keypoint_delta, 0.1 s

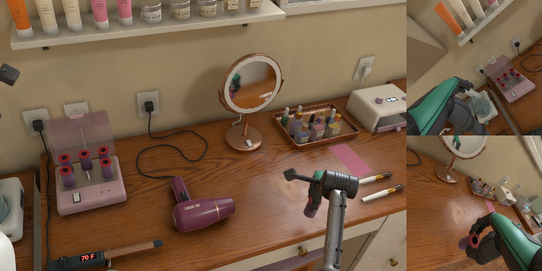R 331 767 606, 1 100 1, 29 -1 96, 26, tips 15 25 124, 24 64 125, 6 67 125, -10 40 59, -21 40 54. L -396 477 526, 0 100 0, 33 0 -95, 96, tips 15 12 123, 21 -106 124, 4 -106 125, -13 -107 122, -28 -104 102. Camera 1627, 3 67 75, 100 -4 0

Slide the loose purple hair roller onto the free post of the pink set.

R500487501504499513496500484t500511497i499495499m500494498r500501499l500500499 L500500500
